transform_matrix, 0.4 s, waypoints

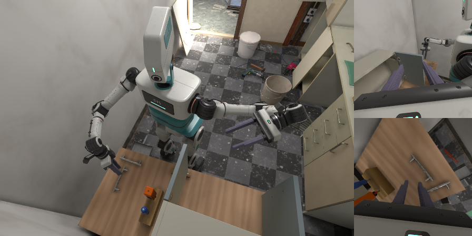R 512 -71 137, 6 29 -96, -53 -80 -27, 34. L 188 426 502, 68 -65 -33, -70 -72 -2, 66. Base. Camera 583 459 1187, -44 -34 -83, -54 84 -6
right matrix: 0.847 -0.529 0.056 0.512 -0.521 -0.803 0.290 -0.071 -0.109 -0.275 -0.955 0.137; gripper: 0.034
left matrix: 0.223 -0.697 0.681 0.188 -0.241 -0.717 -0.655 0.426 0.945 -0.018 -0.328 0.502; gripper: 0.066
base: 0.000 0.000 0.000

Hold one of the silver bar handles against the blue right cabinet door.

right matrix: 0.982 0.045 0.182 0.531 0.021 -0.991 0.132 -0.089 0.186 -0.125 -0.975 0.090
left matrix: 0.223 -0.697 0.682 0.188 -0.240 -0.717 -0.654 0.426 0.945 -0.018 -0.327 0.502
